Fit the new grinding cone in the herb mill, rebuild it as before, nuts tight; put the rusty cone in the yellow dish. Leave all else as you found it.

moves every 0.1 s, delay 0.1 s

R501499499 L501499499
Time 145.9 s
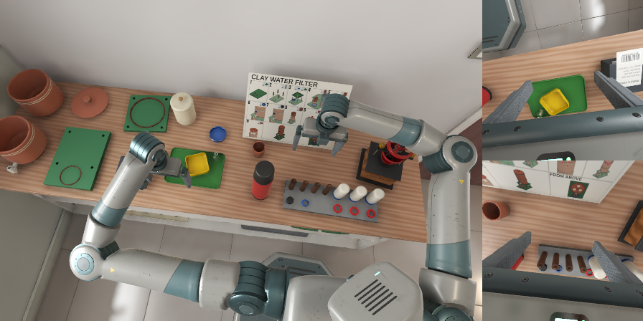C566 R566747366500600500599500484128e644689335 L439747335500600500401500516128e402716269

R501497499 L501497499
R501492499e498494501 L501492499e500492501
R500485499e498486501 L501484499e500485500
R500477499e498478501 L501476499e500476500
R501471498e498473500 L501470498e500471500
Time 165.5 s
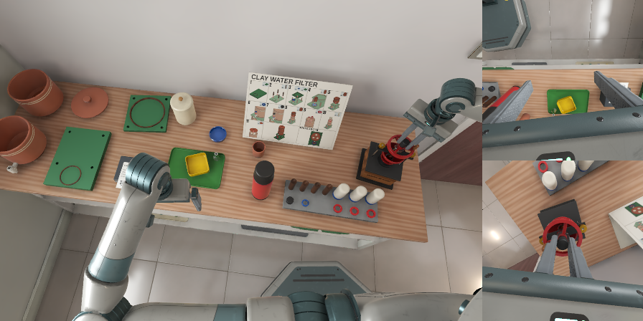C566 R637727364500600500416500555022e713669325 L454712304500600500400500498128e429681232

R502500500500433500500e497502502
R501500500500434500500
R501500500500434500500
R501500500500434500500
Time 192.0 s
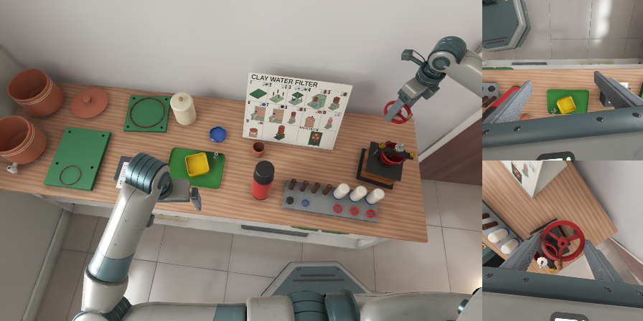C566 R633721393500600498587501550088e693665334 L454712304500600500400500498128e429681232

R499571522502551500500
R500575512501548500500
R501576505501537500500
R501577501501524500500
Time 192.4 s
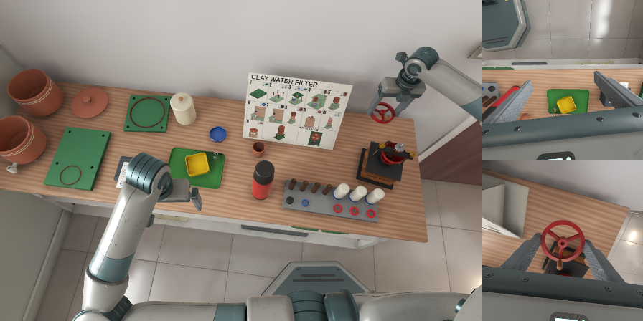C566 R632748404500600499599500483088e685681338 L454712304500600500400500498128e429682232

R500574499501512500500e491540498
R501567499e489535498
R501552499
R501538499
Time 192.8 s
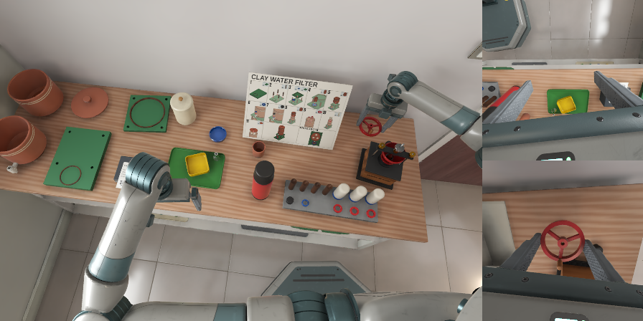C566 R632774404500600499595500468088e682694337 L454712304500600500400500498128e429681232

R500523499
R501514498
hold
R501501499
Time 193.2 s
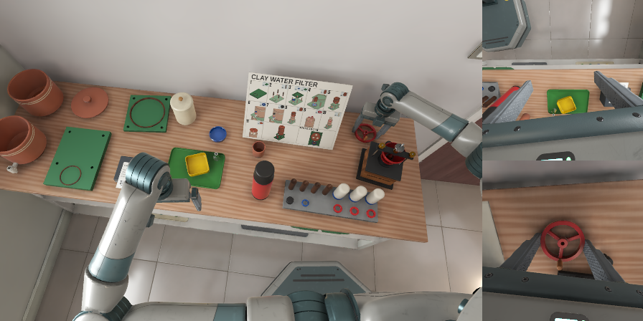C566 R632783404500600500595500468088e681698336 L454712304500600500400500498128e429681232

hold
hold
R501500499500500500511
hold
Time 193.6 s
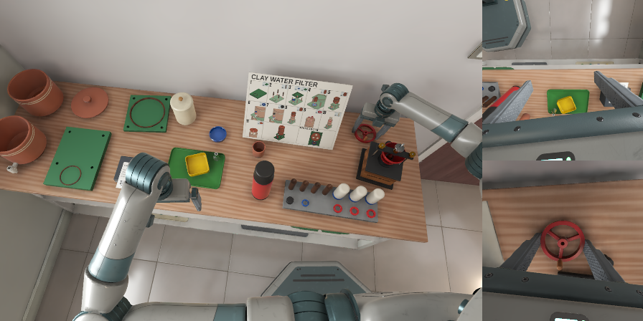C566 R632783404500600500595500468088e681698336 L454712304500600500400500498128e429681232

hold
R500499499
R500498499
R500491499
R501480499
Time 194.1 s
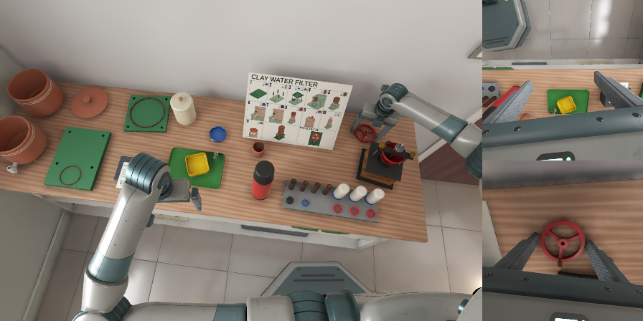C566 R632782404500600500595500468099e681698336 L454712304500600500400500498128e429681232

R501461499
R501443499e507469503
R501428499500496500500e506461504
R501420498500489500500e504456504
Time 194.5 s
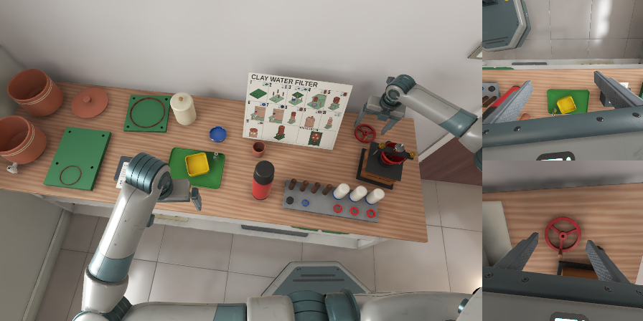C566 R632765404500600500595500469099e684688337 L454712304500600500400500498128e429681232

R501417495500473500500e505456502
R502417490500457500500e508456499
R504422478499446500500e513460496
R505429465499443500460e522466491
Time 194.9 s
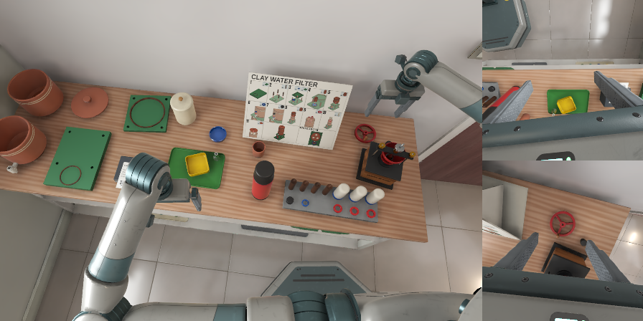C566 R632739402500600501600500505099e687676337 L454712304500600500400500498128e429681231

R508450446499443500460e535477485
R510470431499443500460e544488480
R511489424499445500483e547498477
R510499428499450500500
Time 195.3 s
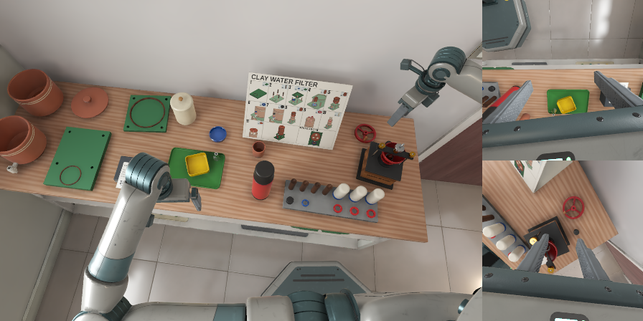C566 R635722379500600501566499575046e704666330 L454712304500600500400500498128e429681232

R508507444499461500500
R505510463498473500500
R503509481498486500500
hold
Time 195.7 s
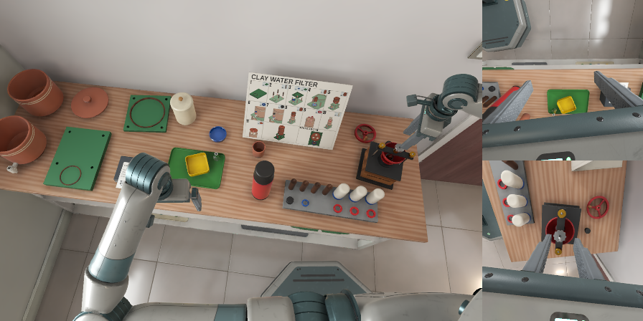C566 R637724365500600501534499594046e712668326 L454712304500600500400500498128e429681232

hold
hold
hold
R500505499
R500512499
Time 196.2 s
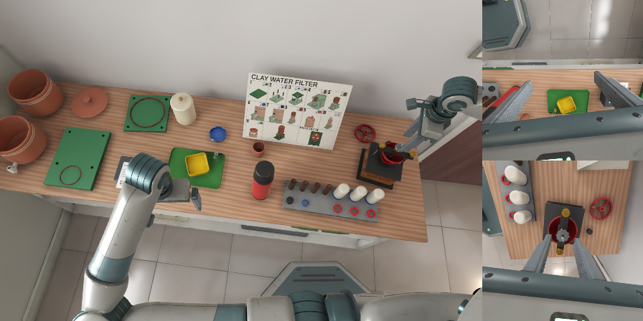C566 R637725364500600500532500595046e712669325 L454712304500600500400500498128e429682232

R501521499
R501525499
R501522499
R501515499
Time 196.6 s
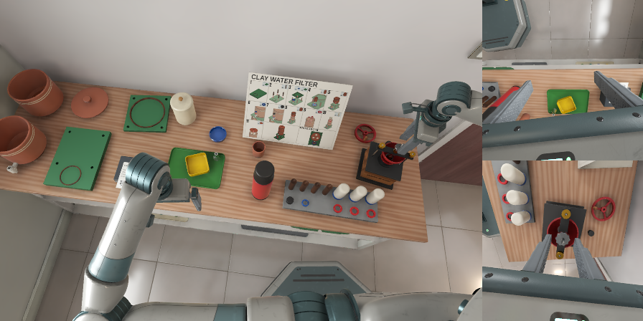C566 R637732364500600500532500595046e713673325 L454712304500600500400500498128e429682232

R501507499
hold
hold
hold
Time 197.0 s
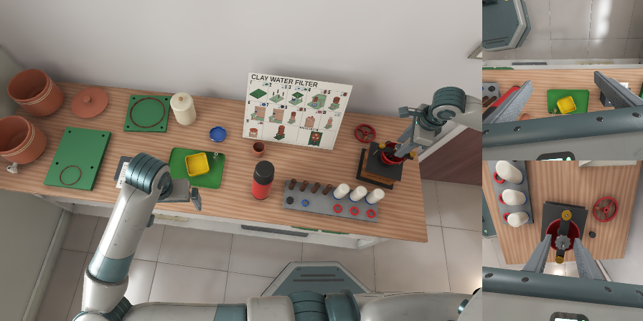C566 R637735364500600500532500595046e713675325 L454712304500600500400500498128e429682232

R501499499500500500460
R501499499500500500460
R501499499500500500468
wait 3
R501494499
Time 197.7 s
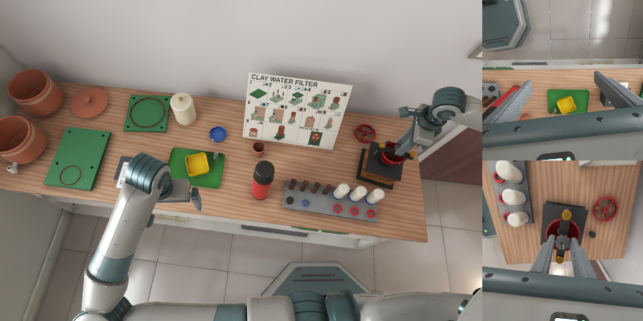C566 R637735364500600500532500595032e713675325 L454712304500600500400500498128e429682232

R501487499
R500478499
R500471499
R501467499e498480500
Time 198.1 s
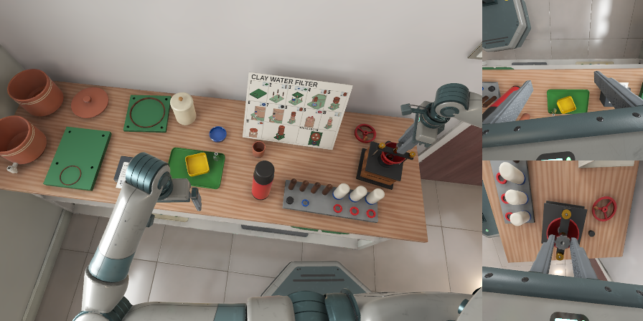C566 R637730364500600500532500595032e713673325 L454712304500600500400500498128e429682232

R503467500
R515472509500498500500
R530478520500495500500
R547487531500493500500
